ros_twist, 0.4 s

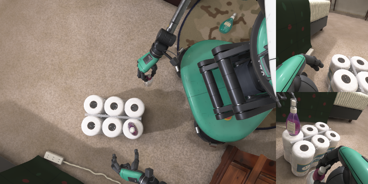R 402 -149 309, -5 33 -94, 99 17 1, 19, tips 15 28 124, 24 63 126, 6 61 125, -10 42 56, -22 42 51. L 606 168 324, -1 -68 -74, -100 2 0, 84, tips 15 3 124, 23 -96 126, 6 -96 125, -10 -40 66, -21 -39 59. Camera 506 34 1191, -4 -14 -99, -96 28 0

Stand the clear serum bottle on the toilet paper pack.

right_twist: {linear: {x: 0.153, y: 0.148, z: 0.119}, angular: {x: 0.01, y: -0.02, z: 0.00}}
right_gripper: {position: 0.004}
right_thumb: {thumb_x: 0.000, thumb_y: 0.000, thumb_z: 0.000}
right_index: {index_x: 0.000, index_y: 0.000, index_z: 0.000}
right_middle: {middle_x: 0.000, middle_y: 0.000, middle_z: 0.000}
right_ring: {ring_x: 0.000, ring_y: 0.000, ring_z: 0.000}
right_little: {little_x: 0.000, little_y: 0.000, little_z: 0.000}
left_twist: {linear: {x: 0.000, y: 0.000, z: 0.000}, angular: {x: 0.00, y: 0.00, z: 0.00}}
left_gripper: {position: 0.084}
left_thumb: {thumb_x: 0.000, thumb_y: 0.000, thumb_z: 0.000}
left_index: {index_x: 0.000, index_y: 0.000, index_z: 0.000}
left_middle: {middle_x: 0.000, middle_y: 0.000, middle_z: 0.000}
left_ring: {ring_x: 0.000, ring_y: 0.000, ring_z: 0.000}
left_little: {little_x: 0.000, little_y: 0.000, little_z: 0.000}
